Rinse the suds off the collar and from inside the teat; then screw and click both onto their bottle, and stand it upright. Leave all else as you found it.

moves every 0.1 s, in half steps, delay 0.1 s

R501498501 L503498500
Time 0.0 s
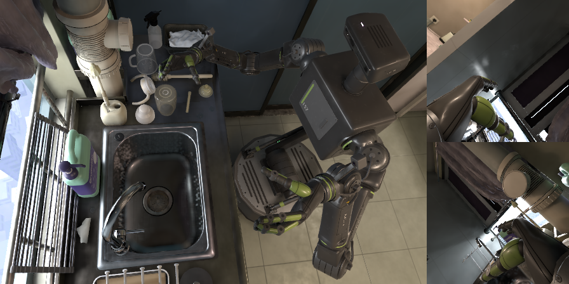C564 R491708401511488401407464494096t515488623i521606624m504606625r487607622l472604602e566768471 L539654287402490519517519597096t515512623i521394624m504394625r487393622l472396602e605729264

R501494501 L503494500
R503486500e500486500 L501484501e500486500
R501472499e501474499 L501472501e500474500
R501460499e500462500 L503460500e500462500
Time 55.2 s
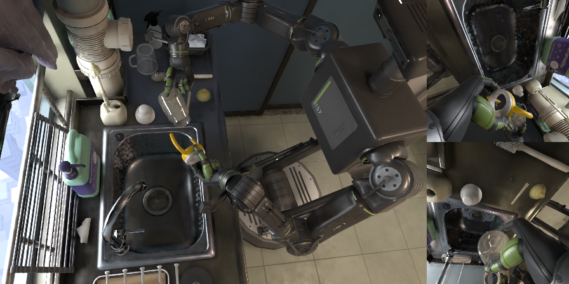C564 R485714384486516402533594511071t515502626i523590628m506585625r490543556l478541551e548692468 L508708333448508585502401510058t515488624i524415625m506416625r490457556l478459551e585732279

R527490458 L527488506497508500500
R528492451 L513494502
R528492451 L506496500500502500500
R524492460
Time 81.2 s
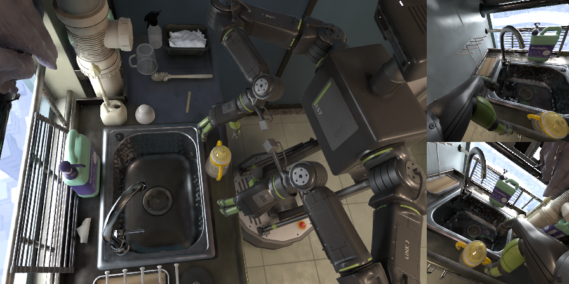C564 R520707351496599485400495494078t515500624i524593625m506593625r490541566l479540559e521664430 L532700304479590538575490565090t516505625i524401625m506400626r490460566l479461559e594655233

R481498584
R483492566500502500500
R488488543501504501500
R493490519
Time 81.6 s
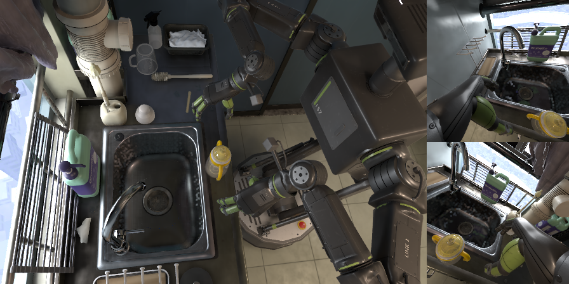C564 R516707367496599484400496495078t515500624i524593625m506593625r490541566l478539560e530666451 L532700304479590538575490565090t516505625i524401625m506400626r490460566l479461559e594655233

R500496506
hold
hold
hold
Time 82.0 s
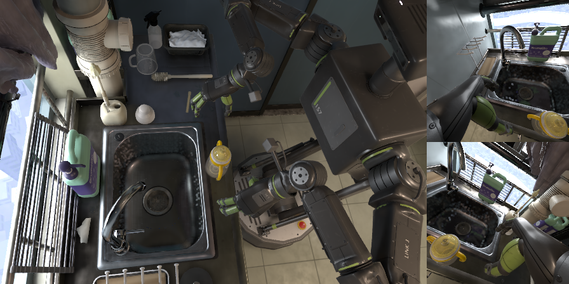C564 R515706368496599485400495496078t515500624i524593625m506593625r490541566l478539560e531665453 L532700304479590538575490565090t516505625i524401625m506400626r490460566l479461559e594655233

hold
hold
hold
hold
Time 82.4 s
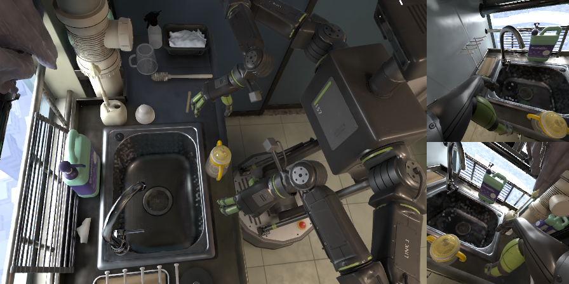C564 R515706368496599485400495496078t515500624i524593625m506593625r490541566l478539560e531665453 L532700304479590538575490565090t516505625i524401625m506400626r490460566l479461559e594655233

hold
hold
hold
hold
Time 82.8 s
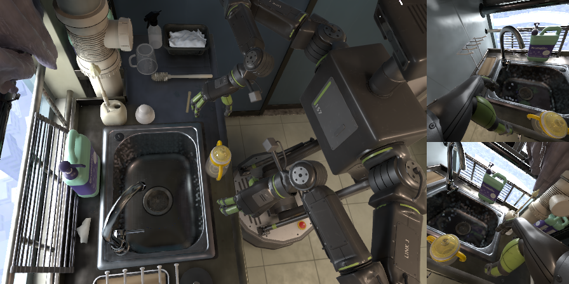C564 R515706368496599485400495496078t515500624i524593625m506593625r490541566l478539560e531665453 L532700304479590538575490565090t516505625i524401625m506400626r490460566l479461559e594655233

hold
hold
hold
hold
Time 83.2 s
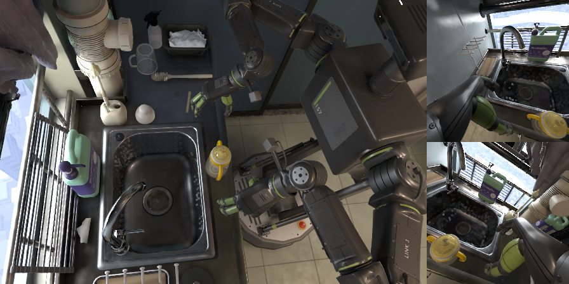C564 R515706368496599485400495496078t515500624i524593625m506593625r490541566l478539560e531665453 L532700304479590538575490565090t516505625i524401625m506400626r490460566l479461559e594655233

done
